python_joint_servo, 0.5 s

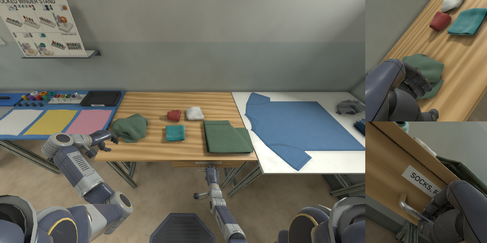R joints 27 -10 -27 47 2 34 -7, 430 -158 28, 57 -1 -82, 82 1 57, 0, tips 15 41 123, 19 52 125, 4 52 124, -13 56 121, -28 54 110. L joints 18 21 28 94 30 -96 -64, 461 366 294, 8 -4 -100, -90 42 -9, 30, tips 14 -25 124, 21 -69 125, 4 -69 125, -13 -70 122, -28 -72 109. Torso joints 688. Base. Head 0 49. Camera 112 1 886, 66 0 -75, 0 -100 0
right.servo_j([0.477, -0.172, -0.471, 0.824, 0.034, 0.587, -0.118])
right.gripper.move(0.000)
right.move_thumb(0.015, 0.041, 0.123)
right.move_index(0.019, 0.052, 0.125)
right.move_middle(0.004, 0.052, 0.124)
right.move_ring(-0.013, 0.056, 0.121)
right.move_little(-0.028, 0.054, 0.110)
left.servo_j([0.320, 0.361, 0.488, 1.634, 0.527, -1.668, -1.109])
left.gripper.move(0.030)
left.move_thumb(0.014, -0.025, 0.124)
left.move_index(0.021, -0.069, 0.125)
left.move_middle(0.004, -0.069, 0.125)
left.move_ring(-0.013, -0.070, 0.122)
left.move_little(-0.028, -0.072, 0.109)
torso.move(0.688)
base.move(0.000, 0.000, 0.000)
head.move(0.002, 0.852)

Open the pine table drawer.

right.servo_j([0.436, -0.230, -0.392, 0.866, -0.032, 0.606, -0.069])
right.move_thumb(0.019, 0.070, 0.108)
right.move_index(0.019, 0.036, 0.117)
right.move_middle(0.005, 0.046, 0.121)
right.move_ring(-0.012, 0.052, 0.120)
right.move_little(-0.026, 0.049, 0.108)
left.servo_j([0.320, 0.359, 0.489, 1.638, 0.529, -1.669, -1.109])
left.move_thumb(0.015, -0.024, 0.124)
head.move(0.001, 0.852)
